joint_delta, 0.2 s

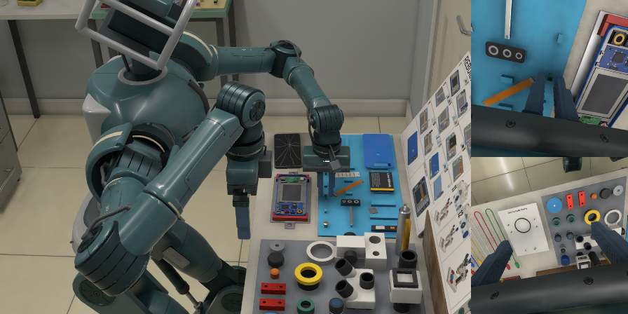R joints 150 75 -109 126 -53 112 -124, 270 -306 327, 0 0 -100, -1 100 0, 110. L joints 71 39 -85 111 -107 88 -19, 406 133 26, 0 0 -100, -100 0 0, 14. Torso joints 334. Base. Camera 397 -1193 1061, -13 81 -57, 99 11 -6

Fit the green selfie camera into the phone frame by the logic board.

L500499500501500500502496 B500500500
